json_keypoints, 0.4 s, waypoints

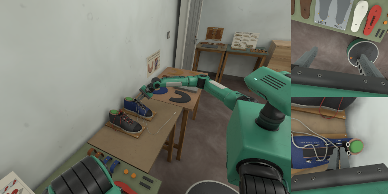R 794 -305 133, 62 32 -71, 75 1 66, 6. L 456 533 367, 0 0 -100, 0 -100 0, 110. Base. Camera 314 599 817, 35 -76 -54, -91 -41 -2
{"right": {"points": [719.4, -342.8, 219.0, 784.8, -304.9, 124.9, 803.9, -304.6, 141.8]}, "left": {"points": [455.9, 532.9, 487.5, 455.7, 467.7, 367.6, 455.6, 597.7, 367.4]}, "base": [0.0, 0.0, 0.000]}

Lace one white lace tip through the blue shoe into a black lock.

{"right": {"points": [719.0, -330.9, 218.7, 788.6, -308.3, 123.1, 803.7, -308.0, 136.2]}, "left": {"points": [455.8, 532.4, 487.6, 455.7, 467.3, 367.7, 455.6, 597.3, 367.6]}, "base": [0.0, -0.2, 0.000]}
